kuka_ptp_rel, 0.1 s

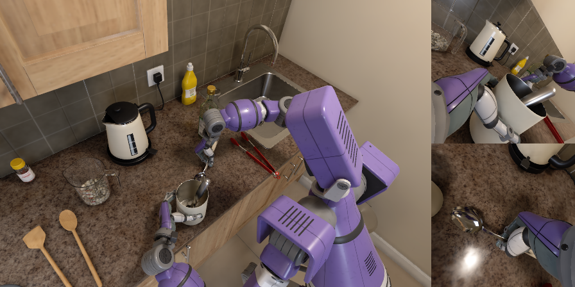R joints 129 3 -95 71 96 -86 44, 497 86 28, -50 -22 -84, 76 34 -55, 0, tips 15 48 121, 23 49 125, 6 49 123, -10 44 55. L joints 15 43 39 115 113 -72 27, 400 289 80, 1 -96 -29, -100 0 0, 96, tips 15 19 118, 21 -98 127, 4 -99 126, -13 -98 121. Torso joints 366. Camera 76 569 894, 43 -50 -76, -67 -74 10

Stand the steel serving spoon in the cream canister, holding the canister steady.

L: GRIP(88.9)
